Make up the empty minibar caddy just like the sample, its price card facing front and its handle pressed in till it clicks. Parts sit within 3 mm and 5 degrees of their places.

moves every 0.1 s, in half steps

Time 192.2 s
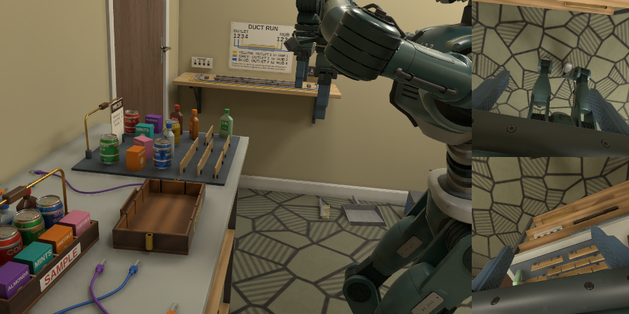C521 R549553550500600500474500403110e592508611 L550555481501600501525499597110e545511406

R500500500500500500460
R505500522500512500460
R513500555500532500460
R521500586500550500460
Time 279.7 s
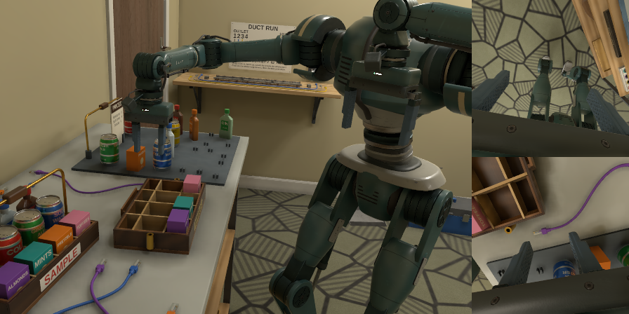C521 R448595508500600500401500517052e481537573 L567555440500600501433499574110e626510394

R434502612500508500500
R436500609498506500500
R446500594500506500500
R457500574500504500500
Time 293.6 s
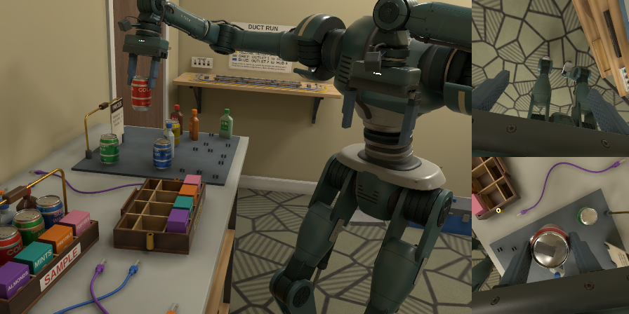C521 R440558530491597476405499531052e491529597 L567555440500600501433499574110e626510394

R541498380500464500500
R543498379500464500500
R543498379498464500500
R543498379498464500500
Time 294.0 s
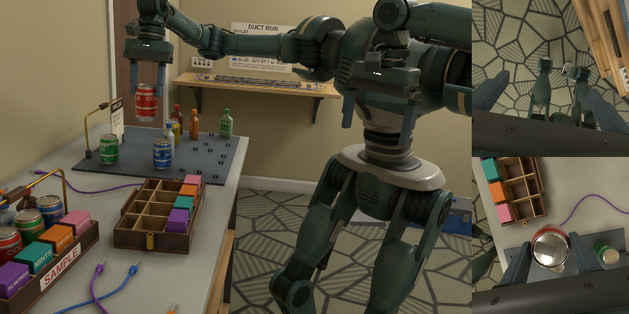C521 R448558505498597475400499506052e483531581 L567555440500600501433499574110e626510394

R541498380500464500500
R541498380500464500500
R541498380500464500500
R543502381498464500500
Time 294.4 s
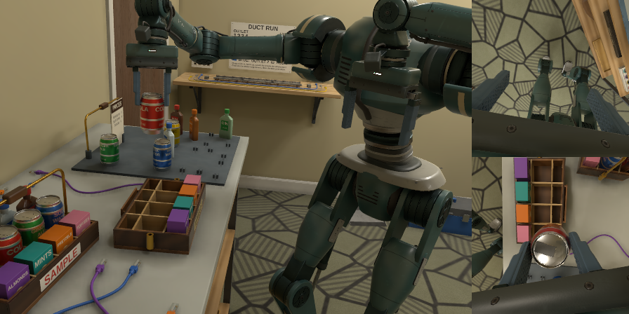C521 R456558480505597475402500479052e479532559 L567555440500600501433499574110e626510394

R539514386498466500500
R535532399498470500500
R525554426500478500500
R515574458500488500500
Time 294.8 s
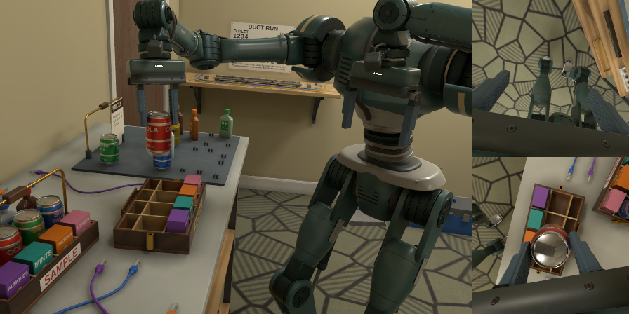C521 R464565459510597477409500459052e480533540 L567555440500600501433499574110e626510394

R504586483
R501588496498498500500
R500582500
R500570500
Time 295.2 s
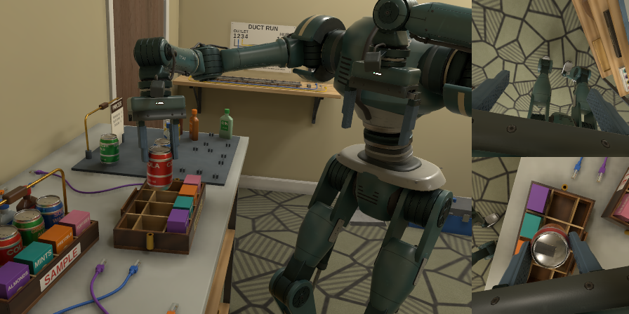C521 R464583457511597476410499456052e482541540 L567555440500600501433499574110e626510394

R498542500
R500516500
hold
hold
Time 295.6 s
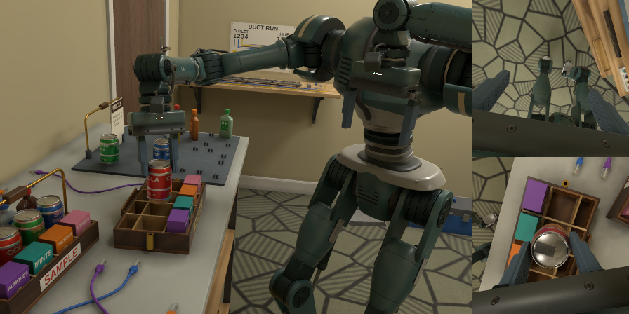C521 R464588456511597476410499456052e482544540 L567555440500600501433499574110e626510394

R500520500
R500544500502500500500
R500558500
R500552498
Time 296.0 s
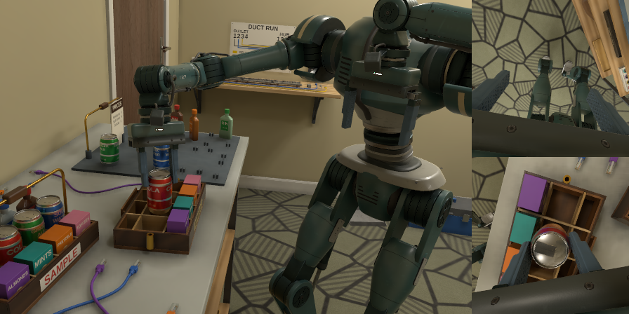C521 R464594456511597477410500456052e483547540 L567555440500600501433499574110e626510394

R500542500
R500528500
R500512500
R500502500502500500500
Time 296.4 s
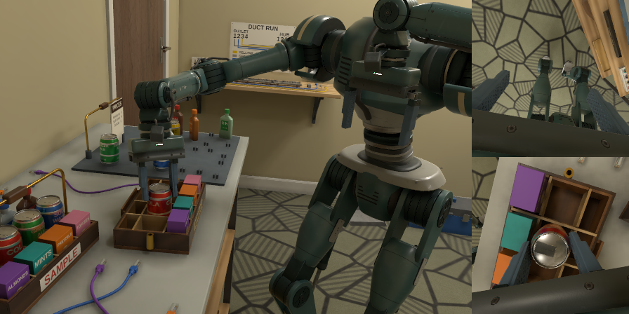C521 R464603456511597477410500456052e484549539 L567555440500600501433499574110e626510394

hold
hold
R500500500500500500510
R500500500500500500509
